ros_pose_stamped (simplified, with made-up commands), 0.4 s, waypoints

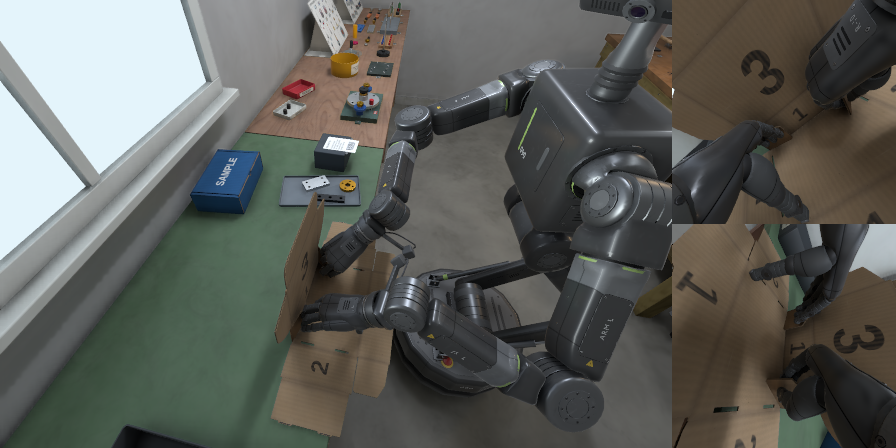R 524 191 830, 43 -24 -87, 53 85 2, 0, tips 14 43 120, 19 55 124, 6 53 122, -10 43 56, -22 41 51. L 497 339 840, 15 -2 -99, -98 14 -15, 96, tips 15 12 123, 21 -106 124, 4 -107 125, -13 -107 122, -28 -104 102. Base. Camera 457 626 1489, 8 -66 -74, -99 -12 0
right_pose: {position: {x: 0.5237, y: 0.1906, z: 0.8298}, orientation: {x: 0.268, y: 0.929, z: -0.059, w: 0.247}}
right_gripper: {position: 0.0000}
right_thumb: {thumb_x: 0.0135, thumb_y: 0.0429, thumb_z: 0.1203}
right_index: {index_x: 0.0189, index_y: 0.0552, index_z: 0.1239}
right_middle: {middle_x: 0.0056, middle_y: 0.0530, middle_z: 0.1221}
right_ring: {ring_x: -0.0099, ring_y: 0.0431, ring_z: 0.0559}
right_little: {little_x: -0.0216, little_y: 0.0415, little_z: 0.0510}
left_pose: {position: {x: 0.4972, y: 0.3390, z: 0.8401}, orientation: {x: -0.654, y: 0.753, z: -0.057, w: 0.051}}
left_gripper: {position: 0.0960}
left_thumb: {thumb_x: 0.0147, thumb_y: 0.0120, thumb_z: 0.1231}
left_index: {index_x: 0.0214, index_y: -0.1063, index_z: 0.1240}
left_middle: {middle_x: 0.0043, middle_y: -0.1071, middle_z: 0.1250}
left_ring: {ring_x: -0.0128, ring_y: -0.1068, ring_z: 0.1217}
left_little: {little_x: -0.0283, little_y: -0.1042, little_z: 0.1023}
base: {forward: 0.0000, left: 0.0000, turn_left: 0.000}

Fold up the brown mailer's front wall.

right_pose: {position: {x: 0.5255, y: 0.1862, z: 0.8298}, orientation: {x: 0.269, y: 0.930, z: -0.065, w: 0.241}}
right_thumb: {thumb_x: 0.0199, thumb_y: 0.0733, thumb_z: 0.1032}
right_index: {index_x: 0.0200, index_y: 0.0378, index_z: 0.1155}
right_middle: {middle_x: 0.0047, middle_y: 0.0379, middle_z: 0.1137}
right_ring: {ring_x: -0.0101, ring_y: 0.0433, ring_z: 0.0557}
right_little: {little_x: -0.0212, little_y: 0.0415, little_z: 0.0510}
left_pose: {position: {x: 0.4035, y: 0.3386, z: 0.8366}, orientation: {x: -0.592, y: 0.797, z: -0.098, w: 0.063}}
left_thumb: {thumb_x: 0.0148, thumb_y: 0.0120, thumb_z: 0.1232}
left_index: {index_x: 0.0208, index_y: -0.1058, index_z: 0.1241}
left_middle: {middle_x: 0.0047, middle_y: -0.1074, middle_z: 0.1253}
left_little: {little_x: -0.0277, little_y: -0.1041, little_z: 0.1021}
base: {forward: 0.0000, left: 0.0001, turn_left: 0.001}
